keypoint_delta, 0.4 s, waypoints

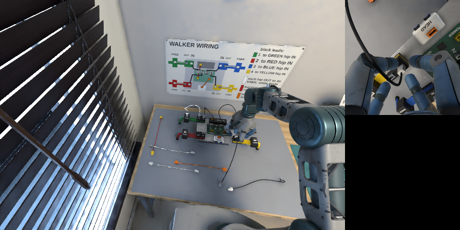R 332 690 479, 0 100 0, 15 0 99, 25, tips 0 -24 157, 30 0 158, 0 20 157, -47 0 157. Base. Camera 806, 0 75 66, 100 0 0

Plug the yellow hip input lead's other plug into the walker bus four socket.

R500400500501500504499500495t500500499i500500500m500500500r500500500 B500500500
